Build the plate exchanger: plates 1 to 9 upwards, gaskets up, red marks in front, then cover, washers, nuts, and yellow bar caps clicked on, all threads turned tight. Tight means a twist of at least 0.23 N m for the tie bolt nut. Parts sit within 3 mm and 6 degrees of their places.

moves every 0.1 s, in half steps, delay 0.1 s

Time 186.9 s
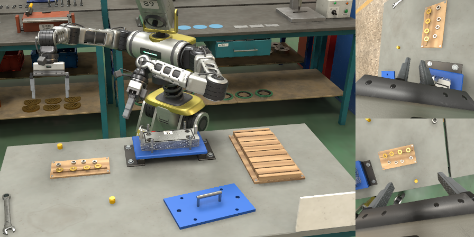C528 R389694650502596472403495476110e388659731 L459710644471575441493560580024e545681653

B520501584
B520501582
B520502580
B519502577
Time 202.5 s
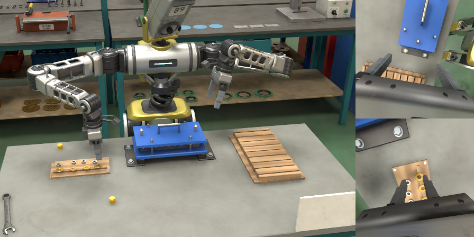C528 R426748634505600501515500401040e369683679 L539704671470595491484505599109e610682712

R494538492497500509500 L534488505509500503500
R497524497 L516494501
R500514500499500502500
R500506500
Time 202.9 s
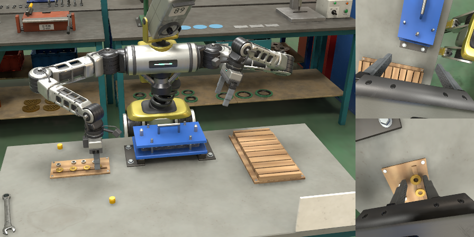C528 R425753633500600500516500401040e370684677 L544702672469595495484500599109e611683715

hold
hold
hold
R500500500500500500460
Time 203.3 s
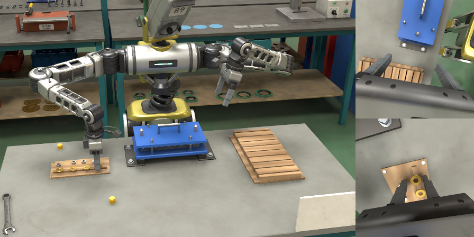C528 R426754633500600500516500401040e370685677 L544702672469595495484500599109e611683715

hold
hold
hold
R500498500
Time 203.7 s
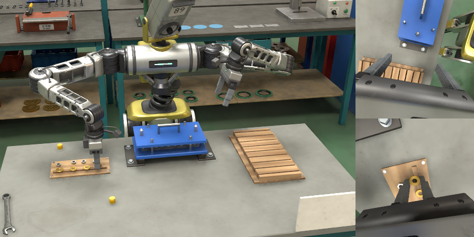C528 R426754633500600500516500401027e370685677 L544702672469595495484500599109e611683715

R500492500
R508480501
R520464504
R537450508
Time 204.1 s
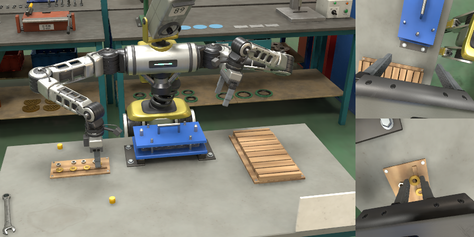C528 R427750633500600500516500401027e370684676 L544702672469595495484500599109e611683715

R558440511
R575434516
R585432518
R590438520e555468449
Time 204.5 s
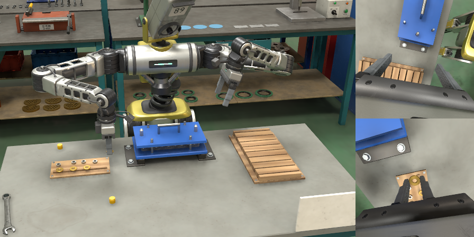C528 R440738636500600500516500401027e375681671 L544702672469595495484500599109e611683715

R597450520 Le501494503
R601464521
R606480523
R610494524
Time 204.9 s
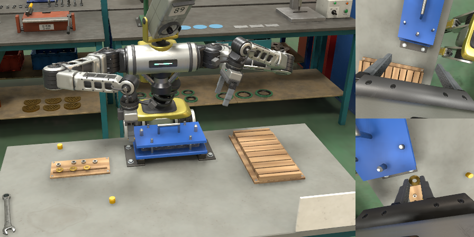C528 R460728640500600500516500401027e388674659 L544702672469595495484501599109e611682715

R613498523
R614498523
R614498523
R612498525
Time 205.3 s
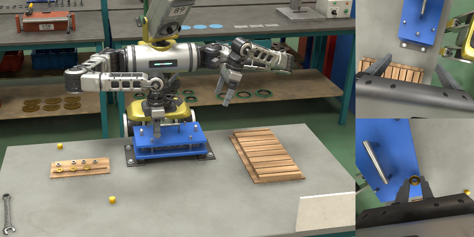C528 R488727646500600500516500401027e416673648 L544702672469595495484500599109e611682716

R610500524e609494490
R599502520e596492498
R581504516
R557504513
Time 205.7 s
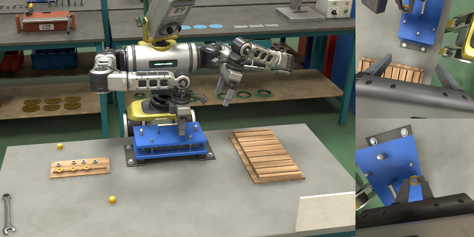C528 R509728651500600500516500401027e437672647 L544702672469595495484500599109e611682716

R534506507
R514504503
hold
R500500500
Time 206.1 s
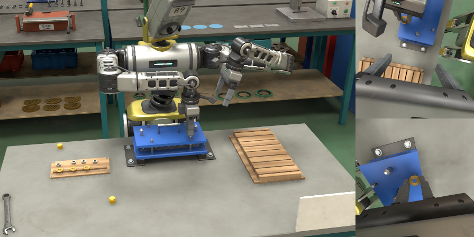C528 R513728652500600500515500401027e441673648 L544702672469595495484500599109e611682716

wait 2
R500506500
R500510500
R503516499
R503518499
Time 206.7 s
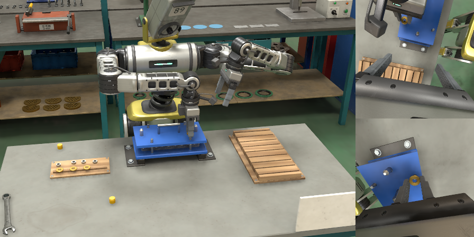C528 R513730651500600500516500401027e441674648 L544702672469595495484500599109e611682716

R500520500
R500518500
R500514500
R500510500500500500514
